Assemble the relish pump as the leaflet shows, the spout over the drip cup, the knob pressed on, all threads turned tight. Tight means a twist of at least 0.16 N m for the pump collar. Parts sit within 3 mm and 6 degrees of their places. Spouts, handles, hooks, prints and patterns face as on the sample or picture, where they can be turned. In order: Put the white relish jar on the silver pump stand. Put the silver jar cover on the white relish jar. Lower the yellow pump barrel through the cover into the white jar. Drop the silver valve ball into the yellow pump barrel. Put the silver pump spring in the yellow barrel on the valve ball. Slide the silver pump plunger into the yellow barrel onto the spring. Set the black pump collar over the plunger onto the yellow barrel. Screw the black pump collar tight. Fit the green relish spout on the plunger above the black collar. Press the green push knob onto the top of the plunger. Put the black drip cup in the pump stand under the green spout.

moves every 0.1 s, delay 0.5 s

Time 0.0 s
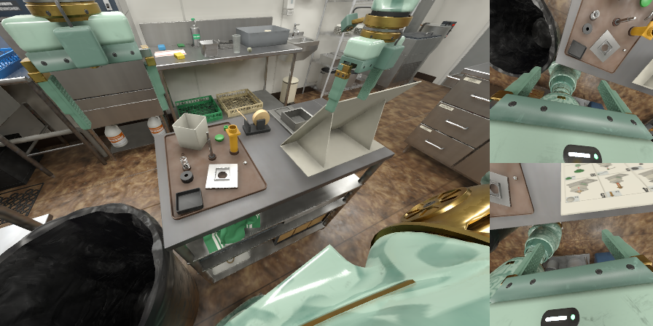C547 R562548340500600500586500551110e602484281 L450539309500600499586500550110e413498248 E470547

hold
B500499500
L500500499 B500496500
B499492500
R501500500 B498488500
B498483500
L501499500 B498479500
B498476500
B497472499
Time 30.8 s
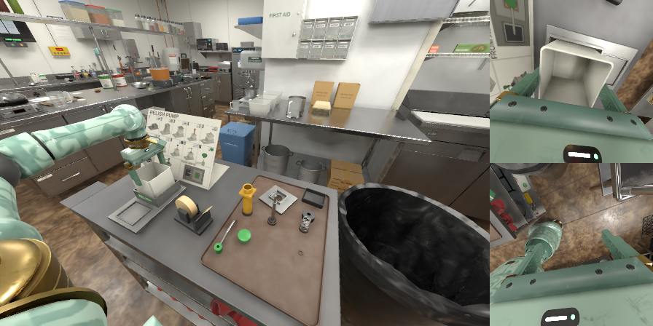C534 R631554224500600500586500448110e597489160 L412600367500600500458500409102e385545300 E531534

hold
hold
L500499499500500500510
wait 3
L500496500
L500486500
L502479499
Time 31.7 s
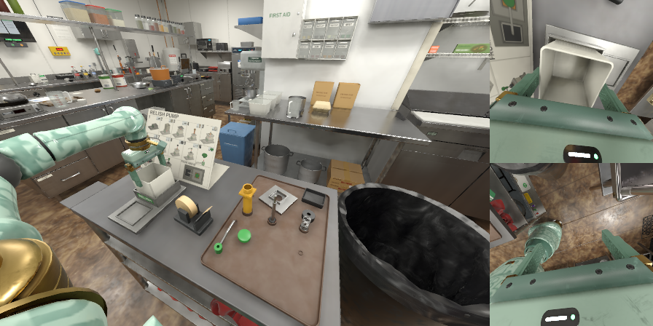C534 R631554224500600500586500448110e597489160 L412601367500600500458500409103e385545300 E531534

L507481498
L516487498
L531491498
L544494499500500500496
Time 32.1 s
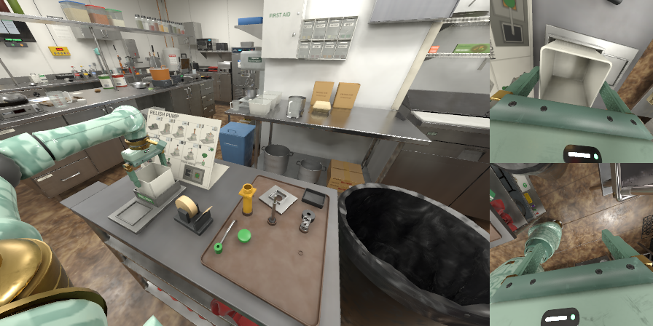C534 R631554224500600500586500448110e597489160 L412598367500600500458500409110e385545300 E531534

L553497500500502500500
L555500501500505500493
L557503502500506500500
L557506503500507499494
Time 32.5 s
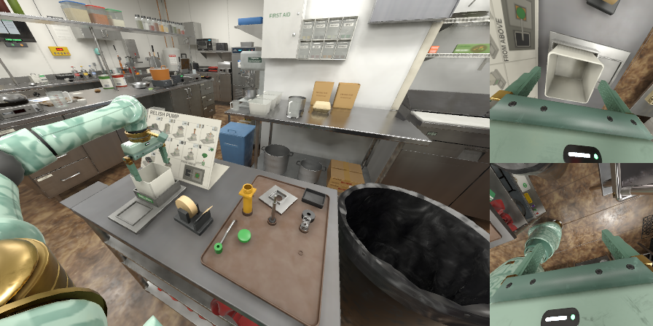C534 R631554224500600500586500448110e597489160 L417592367500600500458500409110e386545301 E531534

L557508504500508499500
L555510504500508500494e534503523
L555512503500508500500
L555513503500508499494
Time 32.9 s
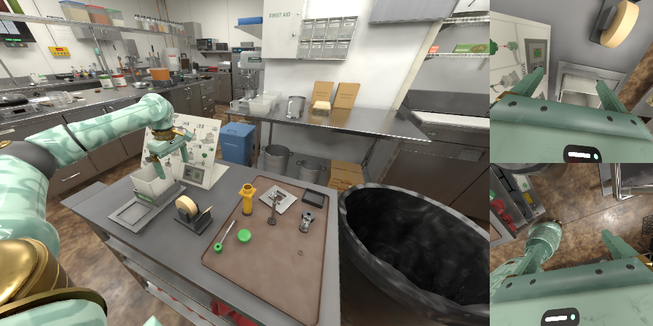C534 R631554224500600500586500448110e597489160 L442592367499600500453500412101e396546312 E531534

L555515502500508499500
L554515501501508500494
L554515500501508500500
L555516498501508499496
